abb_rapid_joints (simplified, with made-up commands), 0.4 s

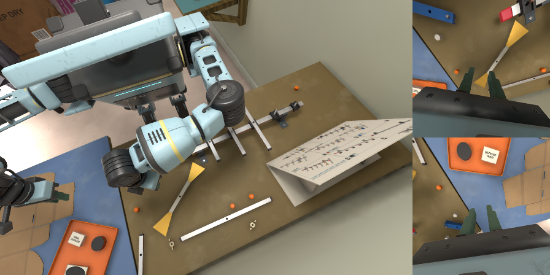R joints 146 67 -101 115 -76 97 -126, 441 -341 193, 0 0 -100, -11 -99 0, 25. L joints 134 4 -93 84 -77 89 -130, 482 -49 161, 0 0 -100, 50 87 0, 32. Torso joints 361. Base. Camera 664 148 779, -42 4 -91, 29 95 -9
T_ROB_R: MoveAbsJ [146.0,67.1,-100.9,115.3,-75.9,97.4,-125.7], v10, fine, tool0;
T_ROB_R: g_MoveTo 24.9;
T_ROB_L: MoveAbsJ [133.5,4.5,-93.1,84.5,-76.8,89.2,-130.3], v10, fine, tool0;
T_ROB_L: g_MoveTo 31.8;
Set_torso [360.8];
Set_base [0.0,0.0,0.0];

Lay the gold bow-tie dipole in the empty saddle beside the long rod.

T_ROB_L: MoveAbsJ [126.8,6.3,-96.3,78.5,-82.5,85.8,-149.1], v300, fine, tool0;
Set_base [0.0,-0.1,0.0];
